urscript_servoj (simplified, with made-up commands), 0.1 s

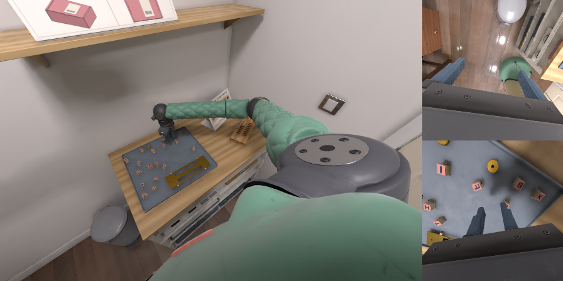R joints 55 43 -72 96 64 -85 12, 770 -228 79, 0 0 -100, 61 -79 0, 33. L joints -9 83 3 128 80 -89 38, 523 507 283, 0 0 -100, 0 -100 0, 110. Torso joints 827. Base. Head -38 49. Camera 122 -45 782, 50 -41 -76, -62 -78 1
right: servoj([0.9563, 0.7576, -1.2551, 1.6837, 1.1237, -1.4916, 0.2175])
right: rq_move(179)
left: servoj([-0.1642, 1.4475, 0.0573, 2.2387, 1.4045, -1.5601, 0.6558])
left: rq_move(0)
set_torso([0.827])
set_base([0.000, 0.000, 0.0000])
set_head([-0.6717, 0.8620])

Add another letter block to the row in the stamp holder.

right: servoj([0.9809, 0.6945, -1.2846, 1.6447, 1.1151, -1.4895, 0.1627])
left: servoj([-0.1647, 1.4472, 0.0577, 2.2400, 1.4036, -1.5595, 0.6576])
set_base([0.000, 0.000, 0.0002])
set_head([-0.6698, 0.8618])
